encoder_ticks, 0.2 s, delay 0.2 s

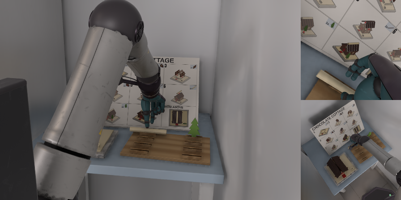R joints 23 33 21 84 -13 29 0, 667 -55 56, -1 -1 -100, 100 1 -1, 32, tips 15 23 124, 24 70 126, 7 71 125, -10 40 66, -21 39 60. Torso joints 560. Base. Camera -307 -244 430, 94 18 -28, 19 -98 2
2305,2421,2288,3001,1901,2380,2051,32,15,23,124,24,70,126,7,71,125,-10,40,66,-21,39,60,560,0,0,2048

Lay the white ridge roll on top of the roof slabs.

2308,2430,2289,3010,1902,2362,2050,32,15,23,124,24,70,126,7,71,125,-10,41,65,-21,39,60,560,0,0,2048
